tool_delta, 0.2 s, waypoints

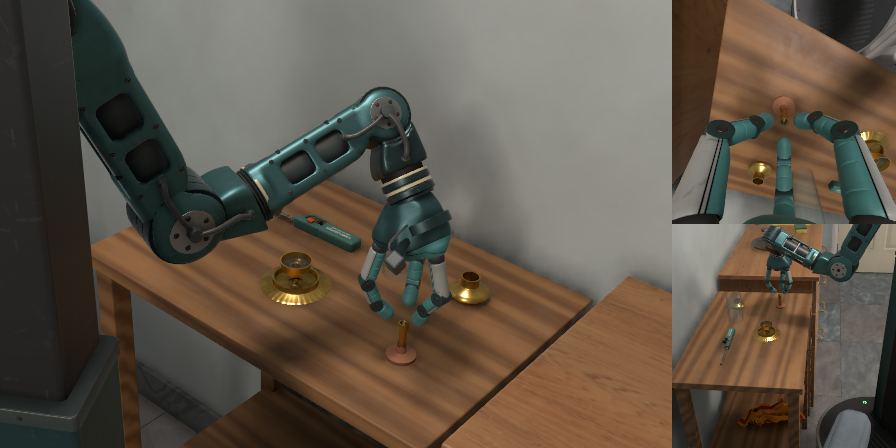R 120 730 1022, 0 100 0, -68 0 73, 29, tips 0 -23 152, 19 11 152, -19 11 152. Base. Camera 812, 2 52 86, 100 -5 0

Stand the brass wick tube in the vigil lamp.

R499500514500500500499t500500500i500499500m500500500 B500500500
